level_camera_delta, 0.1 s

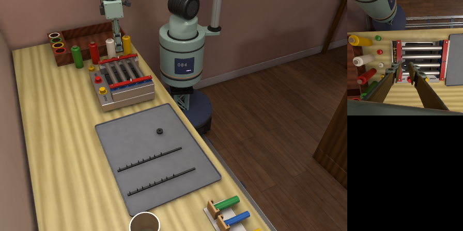R -278 766 1346, 1 100 -2, 26 -3 -97, 28. Base. Camera 980, 0 68 73, 100 0 0

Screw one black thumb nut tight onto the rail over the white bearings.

R488525520503485502490 B500500500
